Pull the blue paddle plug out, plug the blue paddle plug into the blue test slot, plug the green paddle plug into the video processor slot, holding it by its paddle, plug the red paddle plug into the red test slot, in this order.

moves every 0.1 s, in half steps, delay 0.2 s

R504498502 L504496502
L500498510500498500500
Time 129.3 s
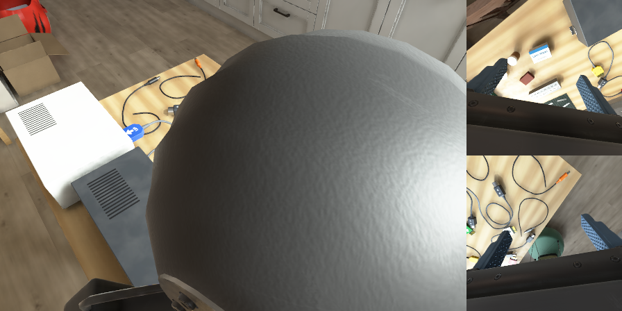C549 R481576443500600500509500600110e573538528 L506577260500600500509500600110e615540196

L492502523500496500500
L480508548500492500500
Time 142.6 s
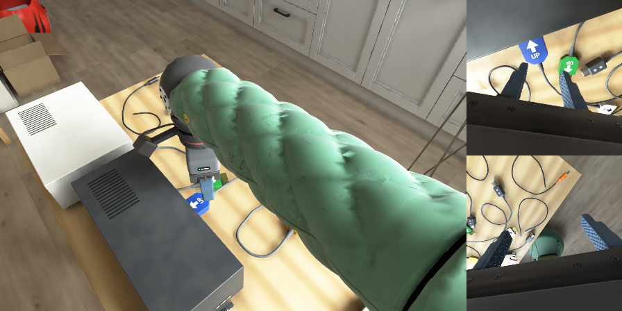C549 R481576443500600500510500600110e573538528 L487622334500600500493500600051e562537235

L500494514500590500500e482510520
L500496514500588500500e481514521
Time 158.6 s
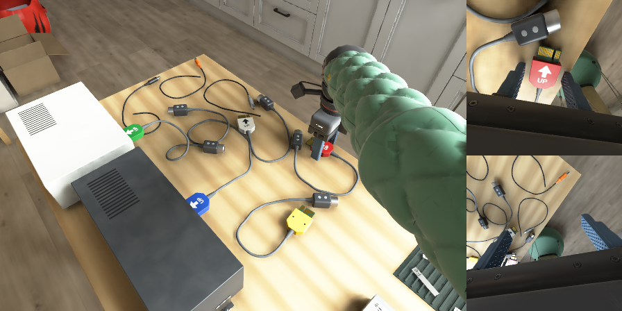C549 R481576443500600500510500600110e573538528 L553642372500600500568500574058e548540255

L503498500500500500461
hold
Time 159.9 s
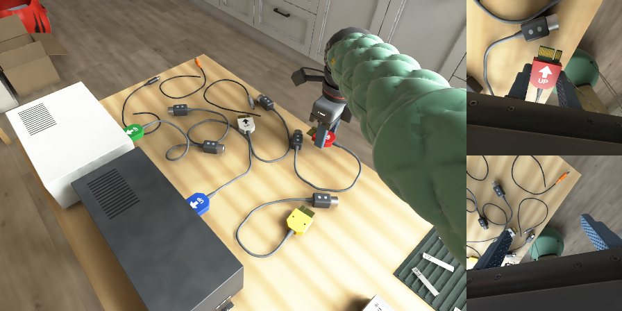C549 R481576443500600500510500600110e573538528 L551631372499600500566500575039e550534252

L387474496500450500500e494500512
L387478492500448500500e490506514
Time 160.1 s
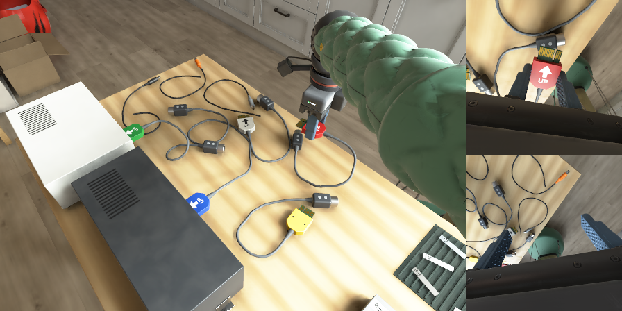C549 R481576443500600500510500600110e573538528 L542625372500600500556500583039e551531252

L390482487500446503500e490504514
L393486477500444503500e490508514
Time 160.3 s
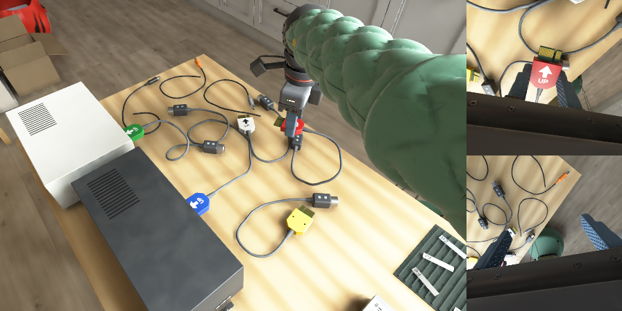C549 R481576443500600500510500600110e573538528 L529623371501600500539499592039e551530253

L395490469501440502500e490510514
L400502455501438502500e495512503
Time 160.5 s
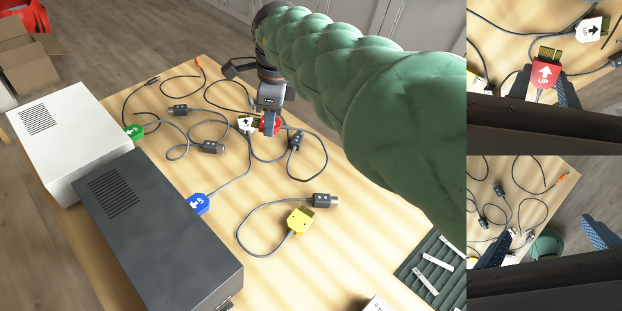C549 R481576443500600500510500600110e573538528 L517621370501600500519500598039e550530253

L411512443498436501500
L423522429498434501500
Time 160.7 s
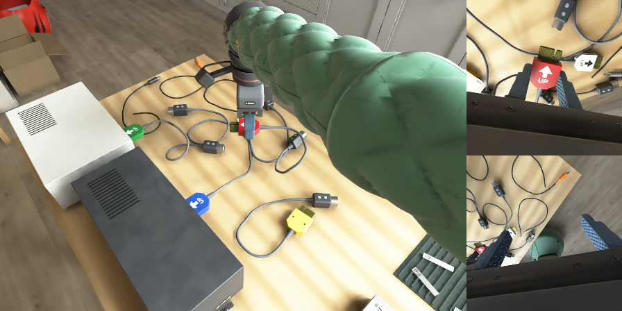C549 R481576443500600500510500600110e573538528 L502620366501600501491499600039e551530253

L436526423500438503500
L444528427501450502500e502524489
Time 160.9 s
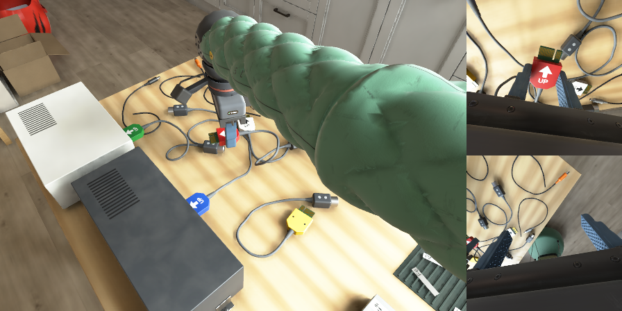C549 R481576443500600500510500600110e573538528 L495622361501600500473500596039e551531253

L449528438500462500500
L464522459498480501500
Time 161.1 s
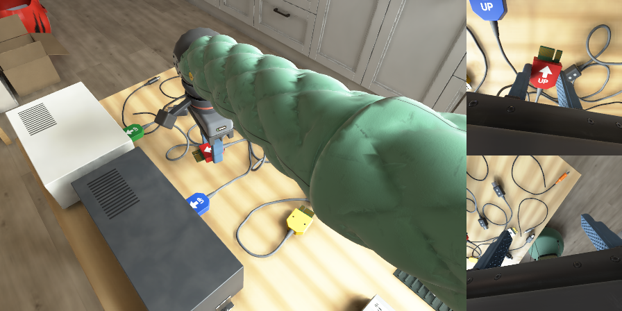C549 R481576443500600500510500600110e573538529 L486626351500600500447500585039e553534248

L477514477
L489504491
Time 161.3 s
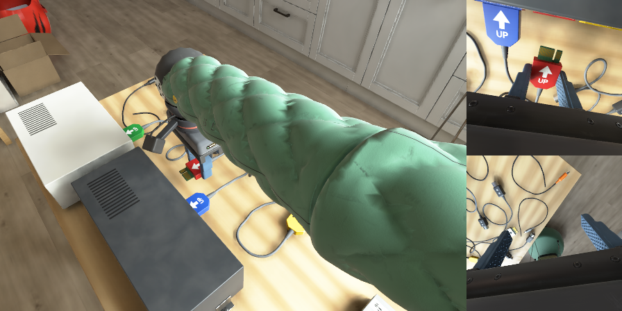C549 R481576443500600500510500600110e573538529 L481628346501600501438500579039e553535248

hold
hold
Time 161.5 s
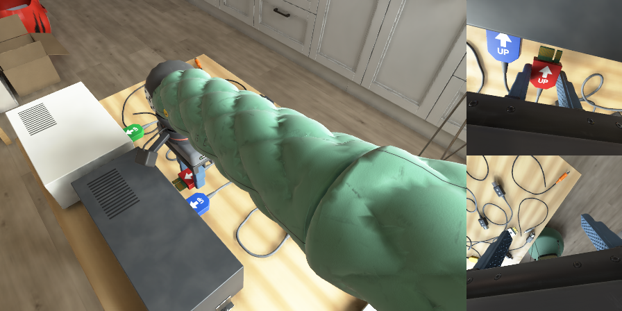C549 R481576443500600500510500600110e573538528 L478630343500600500436500577039e553536247

hold
L503496500
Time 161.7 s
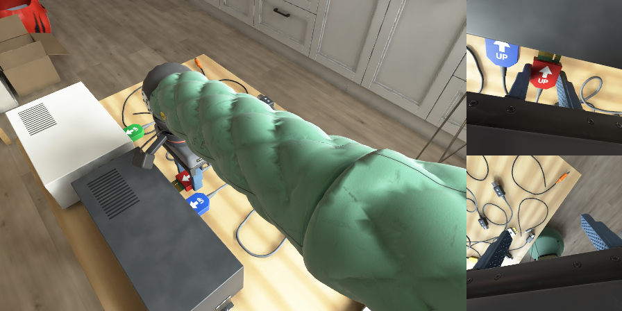C549 R481576443500600500510500600110e573538528 L478631343500600500436500577039e553536247

hold
L500496500500498500500
L497496500502496499500
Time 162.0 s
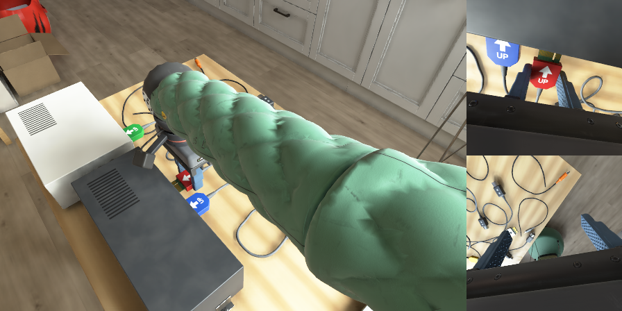C549 R481576443500600500510500600110e573538528 L478631343500600500436500577039e553536247

L495498496502496499500
L494500495
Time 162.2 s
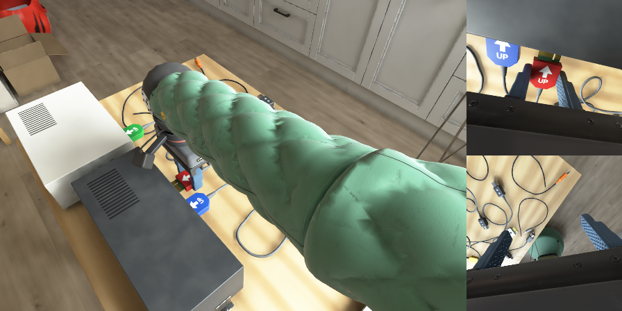C549 R481576443500600500510500600110e573538528 L478631343500600500436500576039e553536247

L493500493
L491496491
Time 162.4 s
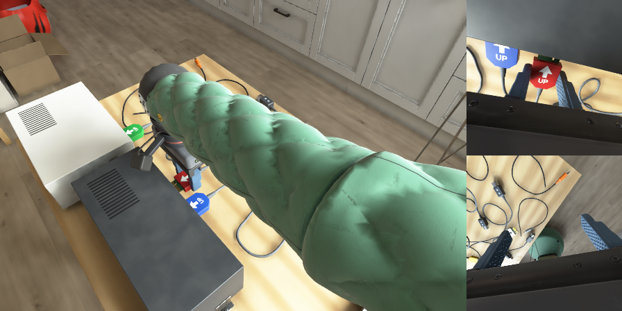C549 R481576443500600500510500600110e573538528 L477631342501600501435500576039e553537247

L493496490
hold
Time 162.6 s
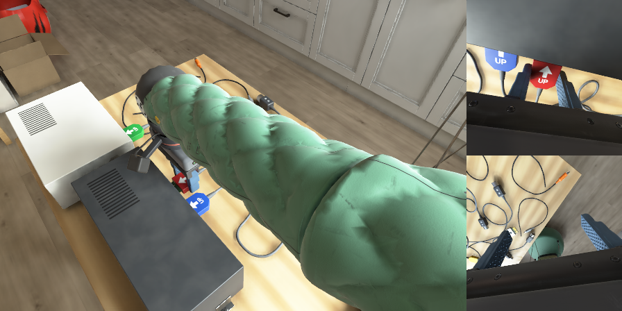C549 R481576443500600500510500600110e573538528 L476631341501600501435500576039e553537247

hold
hold
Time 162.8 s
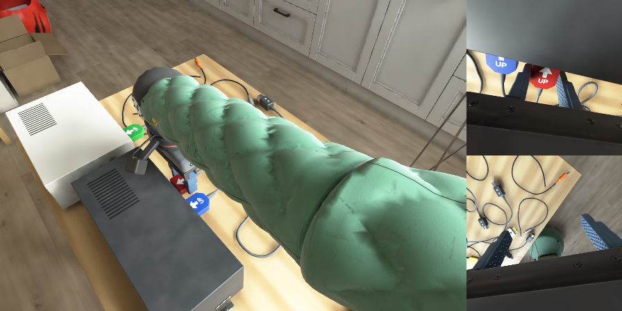C549 R481576443500600500510500600110e573538529 L475631341501600501435500576039e553537247

L493496493
L485496486
L483496483
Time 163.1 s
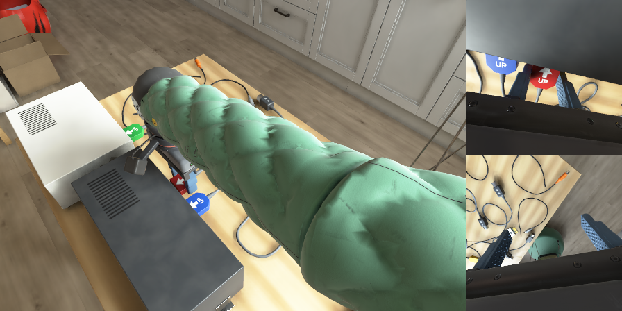C549 R481576443500600500510500600110e573538528 L475631341501600501435500576039e553537247

L483496483
L484498484
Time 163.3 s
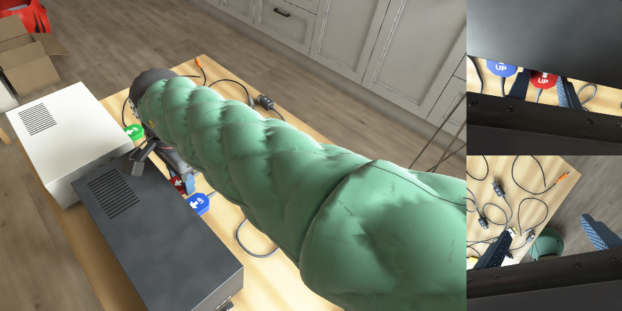C549 R481576443500600500510500600110e573538528 L474631340501600502435500576039e553538247

hold
L497498495
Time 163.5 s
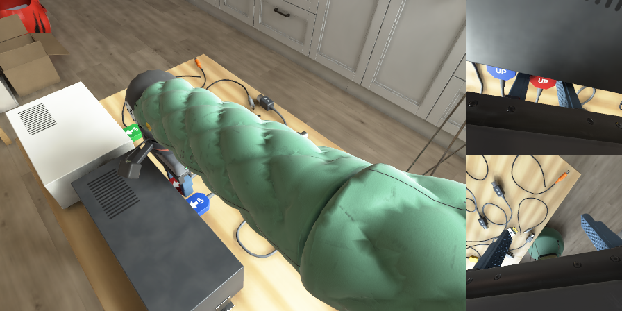C549 R481576443500600500510500600110e573538528 L473631339502600502435500576039e553538247

R500498497 L504496502
L505496504
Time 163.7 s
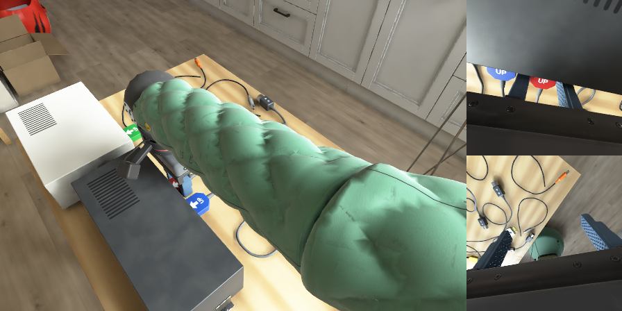C549 R481576443500600500510500600110e573538528 L473631339502600502435500576039e553539247

L507496503
Le490502514
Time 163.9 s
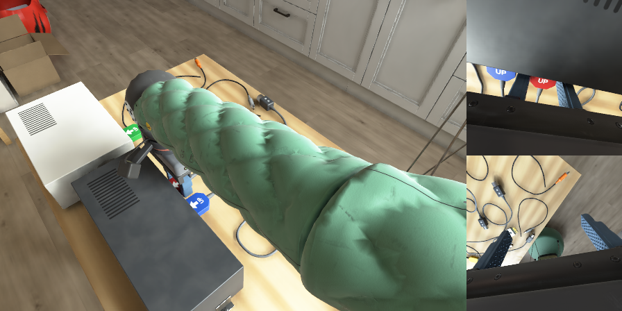C549 R480576443500600500509500600110e573538528 L473631339501600501435500576039e553538247

R506494501 L506496501
R503496500
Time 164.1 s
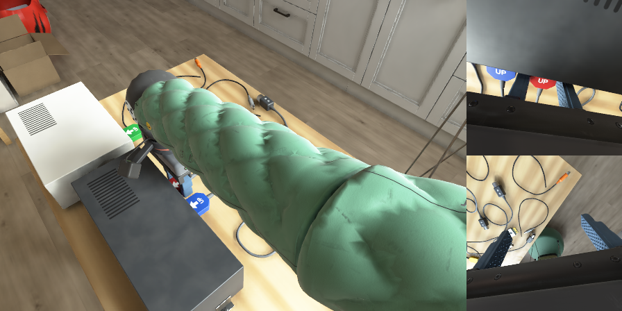C549 R480576443500600500509500600110e573538528 L473631339500600501435500576039e553538247

L506496501500500500512
hold
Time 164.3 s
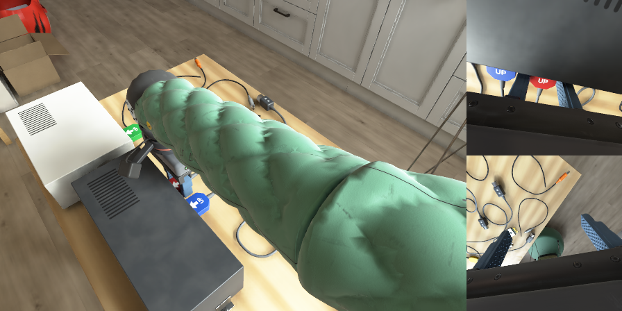C549 R481576443500600500510500600110e573538529 L473631339500600501435500576039e553537247

L505496504
hold
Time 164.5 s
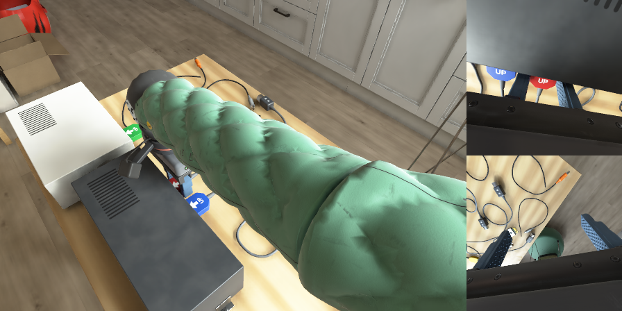C549 R481576443500600500510500600110e573538529 L473631339500600501435499576047e553537247

R503498500
hold
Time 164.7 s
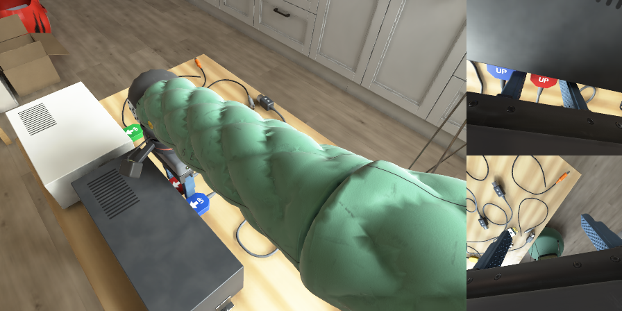C549 R481576443500600500510500600110e573538528 L473631339500600501435499576051e553537247

hold
hold
L512484506
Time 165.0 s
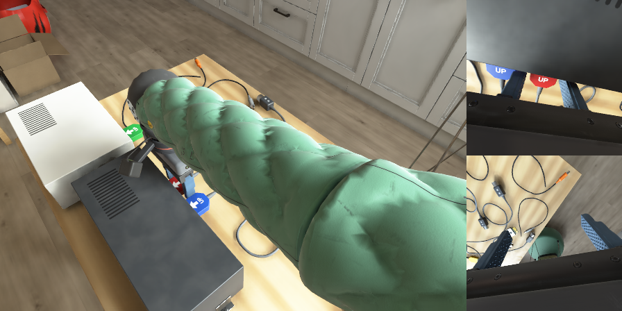C549 R481576443500600500510500600110e573538528 L473631339500600501435500576051e553537247

L519466513
R504496502 L535438522
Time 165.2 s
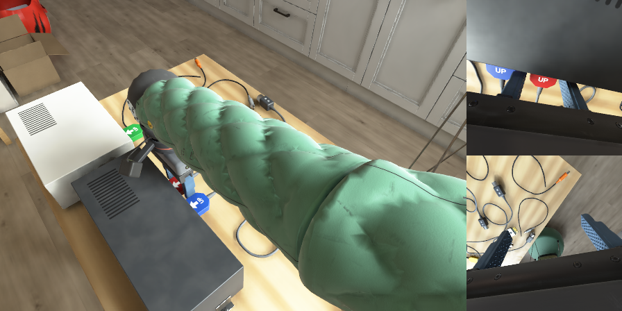C549 R481576443500600500510500600110e573538528 L474630340500600501435500576051e553537247

L550414529498500501539e505464504
L557402528e508456504
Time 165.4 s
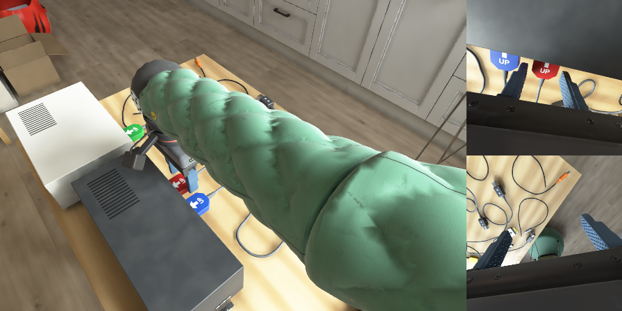C549 R481576443500600500510500600110e573538528 L476626341500600501435500576051e554536246

L554406525e508460504
L542426517
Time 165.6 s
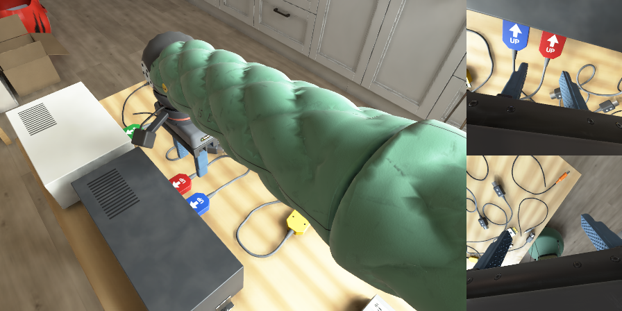C549 R481576443500600500510500600110e573538529 L481617344499600500435499576051e555531245

L527452510
L513480505
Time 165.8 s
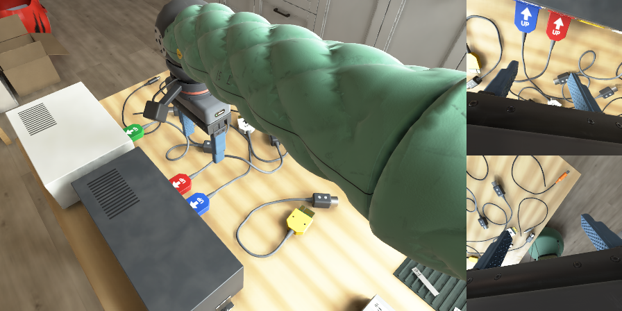C549 R481576443500600500510500600110e573538529 L488605347499600500435499576090e558524244

hold
hold
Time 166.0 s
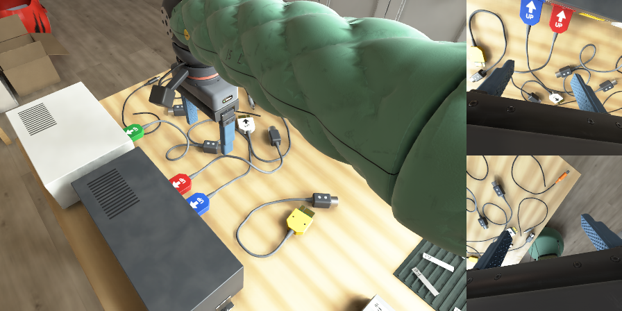C549 R481576443500600500510500600110e573538529 L489603348499600500435499576090e559524244

hold
hold
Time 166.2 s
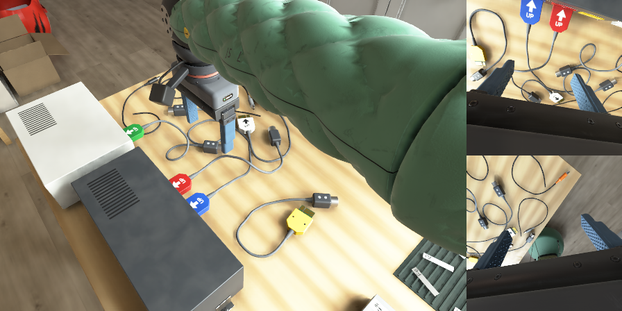C549 R481576443500600500510500600110e573538528 L489603348500600500435500576090e559523244

R503496500
L503496500
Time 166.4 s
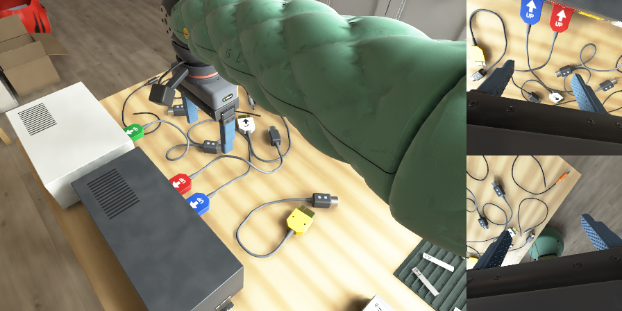C549 R481576443500600500510500600110e573538528 L489603348500600500435500576090e559523244

hold
hold
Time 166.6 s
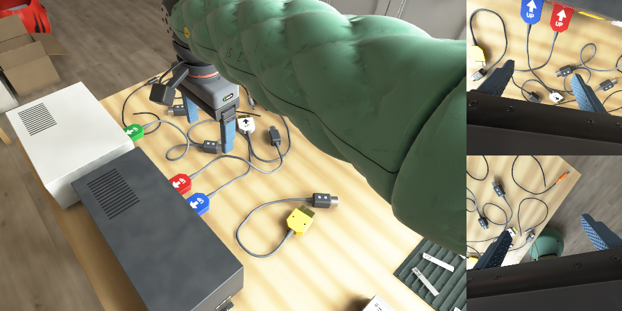C549 R481576443500600500510500600110e573538528 L489603348500600500435500576090e559523244

hold
hold
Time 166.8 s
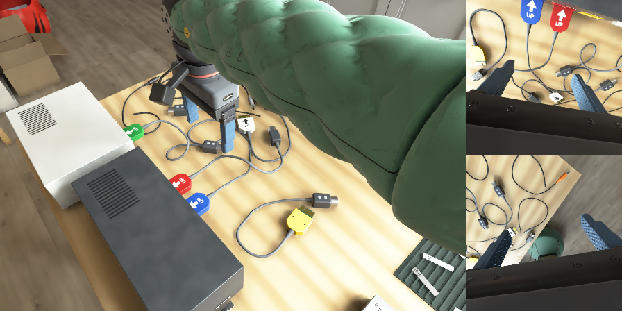C549 R481576443500600500510500600110e573538528 L489603348500600500435500576090e559523244

hold
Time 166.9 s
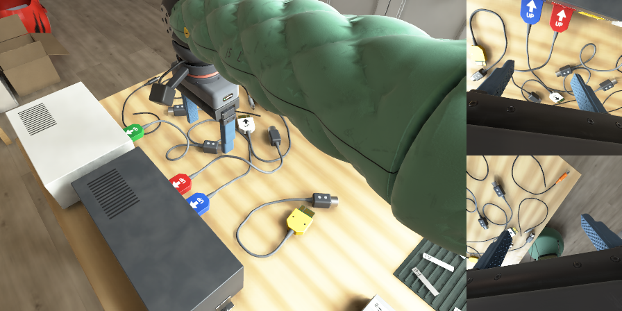C549 R481576443500600500510500600110e573538528 L489603348500600500435500576090e559523244

hold
L503496500
done
